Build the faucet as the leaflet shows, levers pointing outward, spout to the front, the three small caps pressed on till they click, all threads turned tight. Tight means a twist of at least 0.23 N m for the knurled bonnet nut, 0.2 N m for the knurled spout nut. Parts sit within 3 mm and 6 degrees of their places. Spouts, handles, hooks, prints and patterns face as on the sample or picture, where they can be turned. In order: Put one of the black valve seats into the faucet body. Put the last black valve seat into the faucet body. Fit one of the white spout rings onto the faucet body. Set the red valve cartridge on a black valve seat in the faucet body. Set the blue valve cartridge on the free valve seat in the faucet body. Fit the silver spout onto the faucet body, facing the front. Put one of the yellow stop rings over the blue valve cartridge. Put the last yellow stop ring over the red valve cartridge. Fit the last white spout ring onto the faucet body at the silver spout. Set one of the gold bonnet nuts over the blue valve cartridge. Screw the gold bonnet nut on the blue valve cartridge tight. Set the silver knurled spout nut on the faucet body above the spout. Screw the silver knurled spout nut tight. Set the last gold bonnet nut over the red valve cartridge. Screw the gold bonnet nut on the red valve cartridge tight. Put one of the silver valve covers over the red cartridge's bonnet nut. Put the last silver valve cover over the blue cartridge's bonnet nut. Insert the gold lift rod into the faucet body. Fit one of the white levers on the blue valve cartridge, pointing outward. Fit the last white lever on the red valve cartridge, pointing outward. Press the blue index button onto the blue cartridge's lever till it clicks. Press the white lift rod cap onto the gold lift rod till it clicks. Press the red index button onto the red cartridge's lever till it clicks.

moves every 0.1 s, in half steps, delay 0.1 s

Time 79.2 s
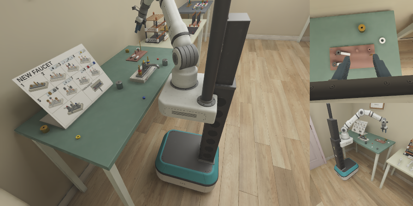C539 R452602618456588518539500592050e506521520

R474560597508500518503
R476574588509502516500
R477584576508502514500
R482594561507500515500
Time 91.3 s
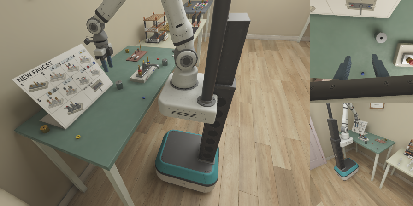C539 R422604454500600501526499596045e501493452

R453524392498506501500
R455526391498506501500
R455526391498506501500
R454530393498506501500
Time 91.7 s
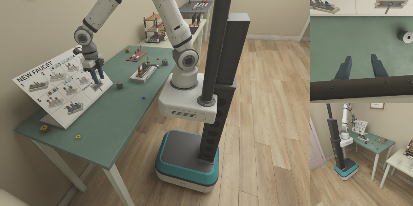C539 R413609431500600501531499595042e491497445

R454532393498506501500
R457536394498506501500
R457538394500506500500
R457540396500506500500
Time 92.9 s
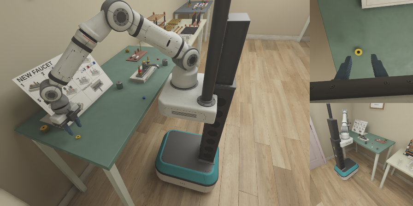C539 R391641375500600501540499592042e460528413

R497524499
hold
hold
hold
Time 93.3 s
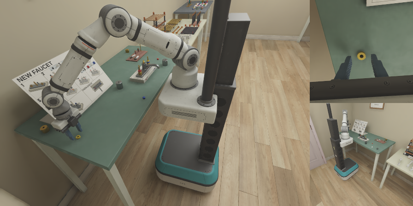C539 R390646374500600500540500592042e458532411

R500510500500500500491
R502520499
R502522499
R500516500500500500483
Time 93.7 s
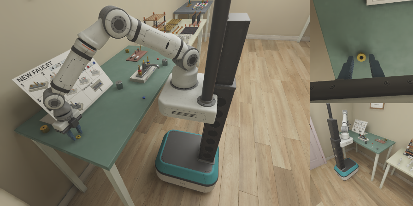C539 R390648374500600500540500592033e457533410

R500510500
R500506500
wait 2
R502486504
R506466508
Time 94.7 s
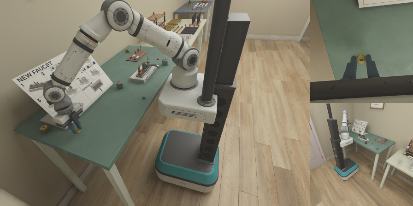C539 R393640379500600500540500592020e461526414

R550440587
R552448591
R554456594
R554462596
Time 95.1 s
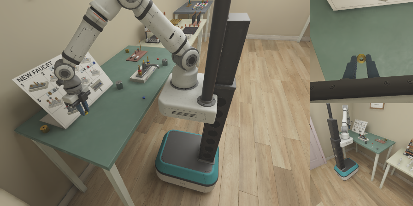C539 R401628393500600500540501592020e472512425

R555466598
R555468598
R556472600
R556476600
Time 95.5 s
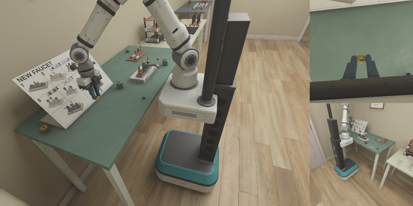C539 R414619416500600499540501592020e484501437

R556478600
R556480600
R557482602
R557484602
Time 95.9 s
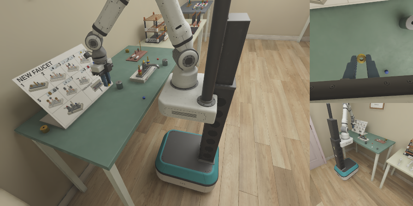C539 R424615434500600499540501592020e497495446

R557486602
R555488602
R555492602
R556494604
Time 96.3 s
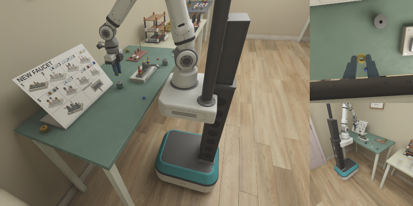C539 R435612454500600499540501592020e508492452

R558498603504500498500
R558500603
R555506602
R555512602
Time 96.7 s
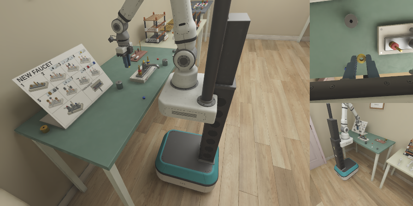C539 R449611478500600500540501592020e516490455

R549524594
R543532581
R528536553
R512532527
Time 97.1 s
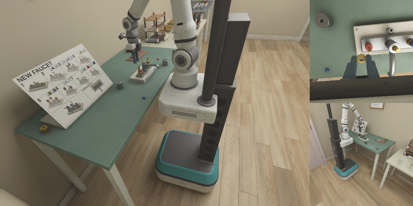C539 R458614494500600499540501592020e515491460

R501520508
R499508503
hold
hold
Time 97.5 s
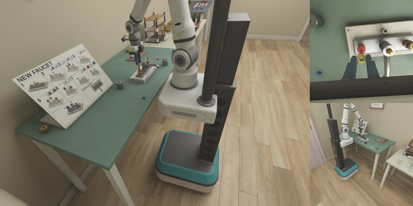C539 R461619500500600500540500592020e512492463

R498508501
R498516501
R498524501
R500528500
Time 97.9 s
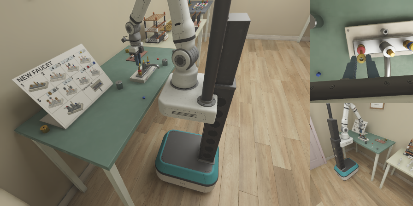C539 R461621500500600500540500592020e511492464

R500536500
R500542500
R500536500
R500524500
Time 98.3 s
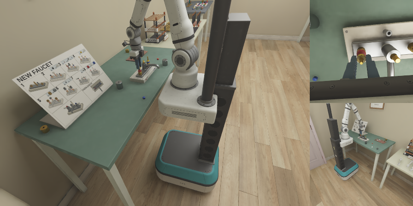C539 R460627500500600500540500592020e506494467

R500510500
hold
hold
R500502500500500500512
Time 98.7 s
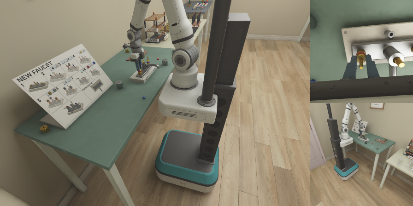C539 R460631500500600500540500592020e503495469

R500500500
hold
hold
hold
R500498500
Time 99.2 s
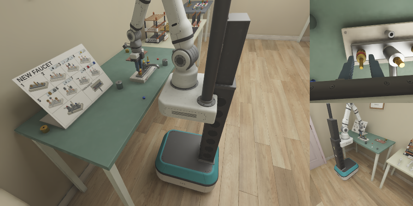C539 R460631500500600500540500592032e504495469

hold
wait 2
R500482500
R503462501
R511438504
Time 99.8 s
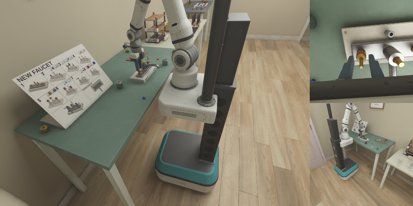C539 R460630500500600500540500592032e505494468

R525426511500498500500
R549430526501496502500
R574444541502494504500
R590464549502492504500
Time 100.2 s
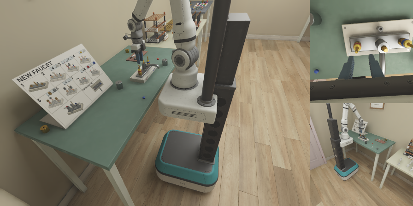C539 R465616503499600501538500592032e517491461

R596480553502490504505
R597492555502488505500
R598500557502488505505
R598504557504486505500
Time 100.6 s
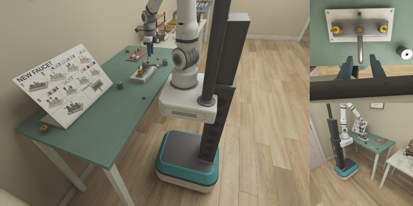C539 R484611513495600501532501595037e527490455

R598510557504486505504
R599516554502486505500
R600520556502486505503
R598522557502486505500
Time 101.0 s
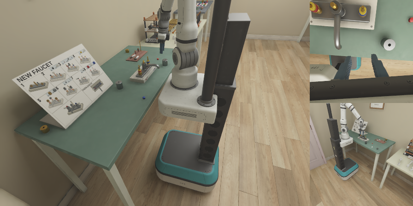C539 R501612523490599502524500597043e528490457

R595524556502486505504
R595530554502486505500
R596534553502486505500
R596536553501486506500
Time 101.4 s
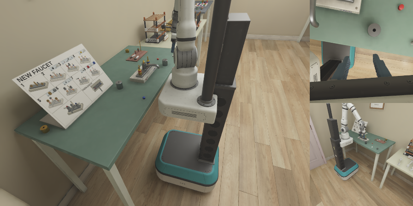C539 R523617535483599502513500599050e530491469

R595540554501486506500
R592546553501488506500
R588550550501488506500
R585558547502490504500
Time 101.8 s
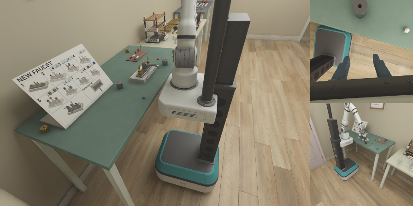C539 R540623545479598501505500600050e539496486

R580564545502492504500
R567570538501494502500
R553570529501496502500
R530560517500498500500
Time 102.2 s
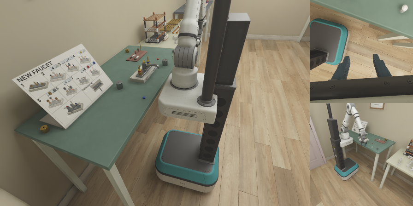C539 R557635554474597499498500600050e551506502

R514542507
R503522503
hold
hold
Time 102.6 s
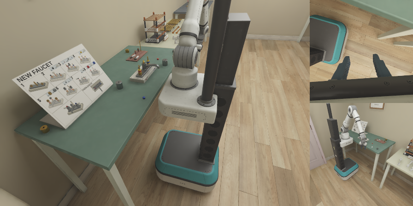C539 R563646557474597499496500600050e556513509

hold
R500498500500512500500
R502498504500526500500
R504498505500544500500
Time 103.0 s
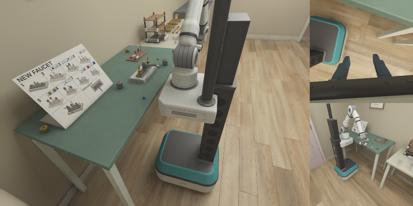C539 R563647557474597500502500600050e556512509

R507500506499560498500
R508498507499572498500
R509498509499578498500
R510498507499580498500
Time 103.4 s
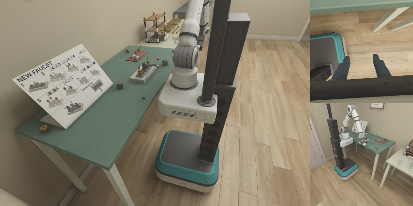C539 R564646559478597511544500590050e556511507

R510498507499578498500
R510498507500578500500
R510498507500580500500
R511498506499580498500
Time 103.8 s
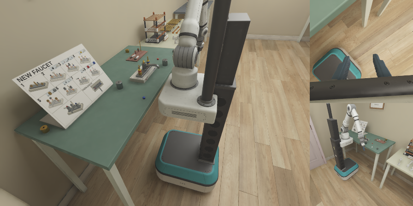C539 R566646560488597520585500552050e554509504

R511498506497578499500
R511498504498576501500
R511498504498572501500
R510498502498570501500
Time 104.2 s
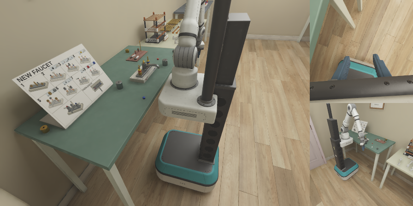C539 R569646561500598522600500500050e551508504

R510498502498568501500
R507500501500556500500
R505500502500540500500
R504500500500522500500
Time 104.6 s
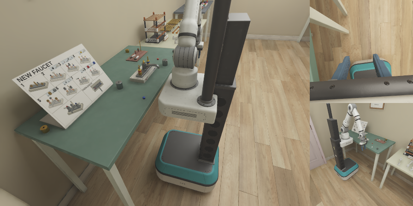C539 R570646562509598519591500459050e549507505

hold
hold
hold
R502496499501512502500
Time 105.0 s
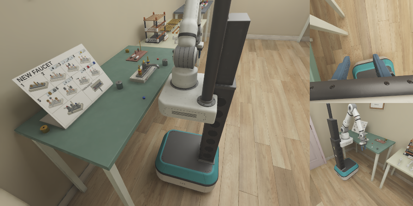C539 R571646562510598518588500453050e548508505

R504490498501526502500
R507484497500544500500
R508480494500558500500
R512476492502570499500
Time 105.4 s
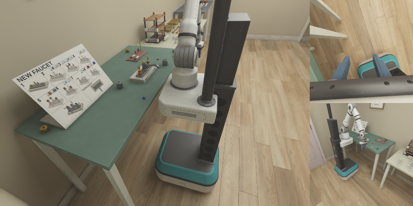C539 R572643561514598516576500435050e548507504

R514472492502578499500
R514472492502580499500
R513472494502580499500
R512474492499580498500
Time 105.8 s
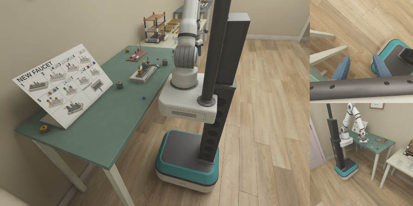C539 R574638559521598507532500405050e546505502

R511472491499580498500
R510474489500578500500
R511474491500578500500
R509476491500572500500
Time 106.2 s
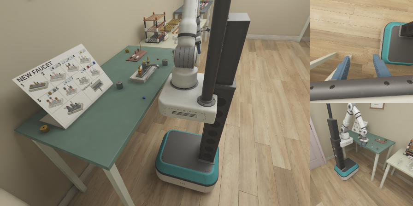C539 R577632558522597495476500403050e545505501

R506478493499564498500
R504482494499548498500
R503488497500532500500
R502496499500516500500
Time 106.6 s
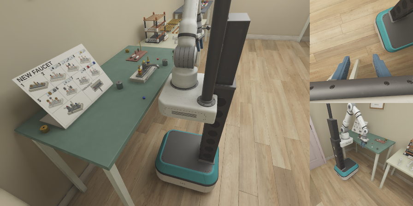C539 R578628556519597485439500420050e546505502

R502498499
hold
hold
R506502508499488498500
R515502519498474496500
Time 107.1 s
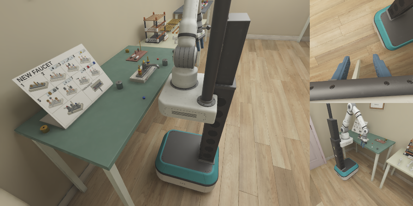C539 R578628556519597485436500423050e546505502

R526502534496454495500
R536504545495440494500
R542506554496428491500
R543504557499422487500
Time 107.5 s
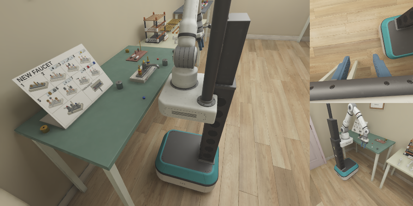C539 R582628561524596488455500411050e547507504

R544504559501420487500
R543504562501422488500
R541506562502422490500
R540506563502420490500
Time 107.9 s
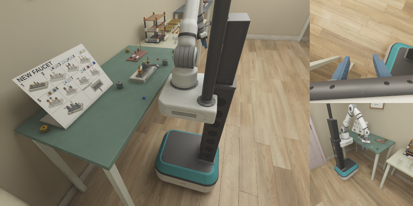C539 R592630574535594506515500401050e549509507

R539504561504420489500
R538502560507422490500
R532502551507434492500
R525502541506446493500
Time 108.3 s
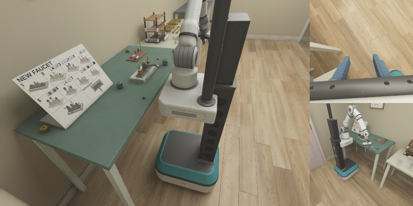C539 R600631587531591527565500424050e555512509

R518502536505452496500
R519502533505456496500
R518502531505458498500
R516502530505458498500
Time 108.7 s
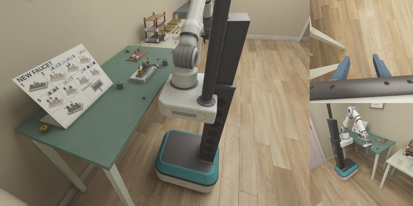C539 R605632595522589540588500452050e560515510

R513502529505460498500
R512500526505466498500
R509500520504474498500
R505500511502486499500
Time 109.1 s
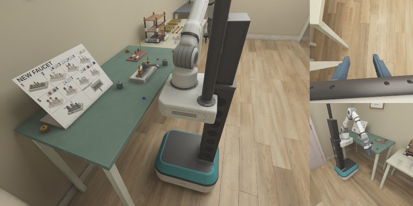C539 R608632601511587548597500477050e565519512

hold
hold
R488498492500488500500
R478498486502476499500
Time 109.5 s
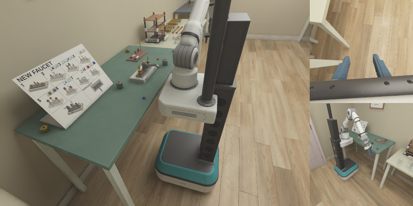C539 R609632602509587549598500483050e567520512

R462496473502458499500
R449494466502444499500
R439492457502432499500
R435492453502428499500
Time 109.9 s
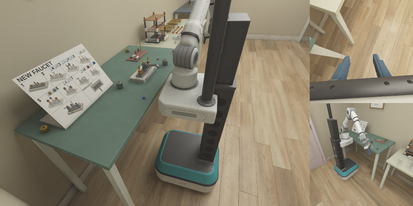C539 R601631598495586551600500509050e567517509

R433492449501424502500
R432494447501422502500
R434494446501424502500
R434492446500424500500
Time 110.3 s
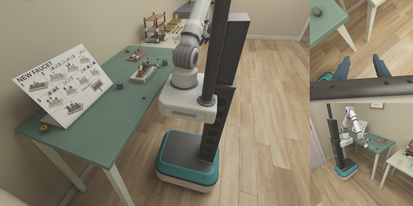C539 R588630587470585543581500558050e567515506

R435492444500424500500
R438494445501424502500
R444494449499430503500
R451494454499438503500
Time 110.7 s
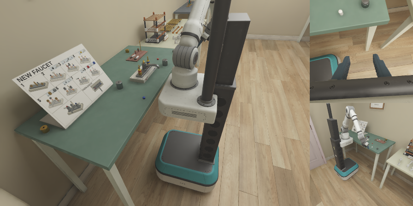C539 R575628576451585522540499591050e566514506

R463496466498454501500
R474496477498470501500
R489498490500486500500
hold
